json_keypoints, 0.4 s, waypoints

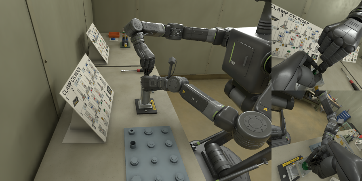R 544 -33 224, 2 3 -100, -56 83 1, 6, tips 15 32 124, 15 62 125, 6 44 69, -10 40 61, -21 40 55. L 544 -29 180, 0 -91 -42, -100 0 0, 2, tips 16 -34 124, 16 -58 125, 6 -45 63, -10 -43 56, -22 -42 51. Base. Camera 682 778 614, -9 -85 -53, -100 9 2
{"right": {"points": [541.4, -36.3, 343.8, 551.6, -44.0, 223.7, 536.8, -22.3, 224.0], "thumb": [15.1, 31.8, 124.1], "index": [15.3, 62.0, 125.0], "middle": [6.2, 44.1, 68.9], "ring": [-9.8, 39.9, 60.9], "little": [-20.7, 39.9, 54.7]}, "left": {"points": [543.9, 80.3, 230.3, 532.6, -28.5, 179.8, 554.7, -28.6, 179.8], "thumb": [15.8, -34.3, 123.6], "index": [16.3, -58.2, 125.3], "middle": [6.5, -44.7, 62.5], "ring": [-10.1, -43.1, 55.7], "little": [-22.0, -42.0, 50.6]}, "base": [0.0, 0.0, 0.000]}

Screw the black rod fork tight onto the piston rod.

{"right": {"points": [540.8, -35.2, 344.7, 547.1, -42.2, 224.6, 540.9, -23.2, 224.9], "thumb": [16.1, 43.0, 121.1], "index": [16.6, 52.1, 122.1], "middle": [6.2, 44.2, 65.5], "ring": [-9.7, 40.3, 57.5], "little": [-20.7, 39.8, 53.0]}, "left": {"points": [544.3, 81.2, 231.0, 533.7, -27.7, 180.6, 553.7, -27.8, 180.5], "thumb": [22.2, -67.4, 107.5], "index": [22.6, -24.3, 106.3], "middle": [6.4, -44.7, 62.5], "ring": [-10.2, -43.3, 55.6], "little": [-21.6, -42.0, 50.5]}, "base": [0.6, -0.2, 0.000]}
